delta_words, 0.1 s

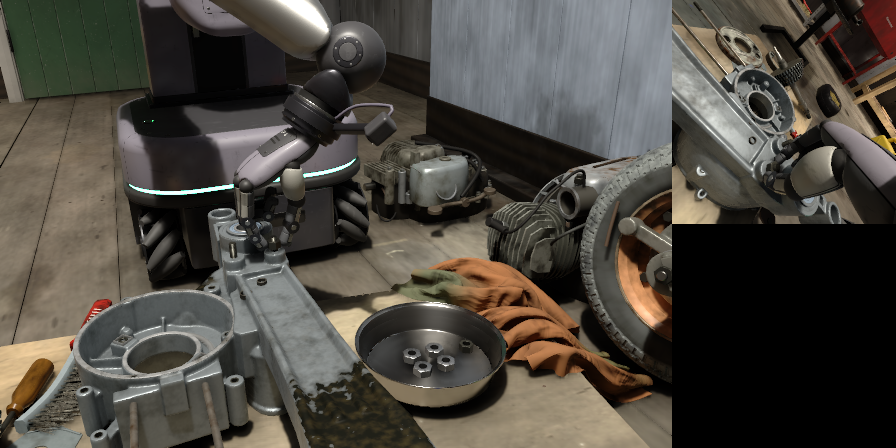R -75 256 569, 0 100 1, -95 0 -32, 4, tips 13 27 105, 13 52 105, 6 36 62, -9 34 55. Camera 465, -1 39 92, 100 4 0

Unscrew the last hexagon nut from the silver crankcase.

R right 0 ccw 1 close 3t500503499i500498500m500500500r500500500
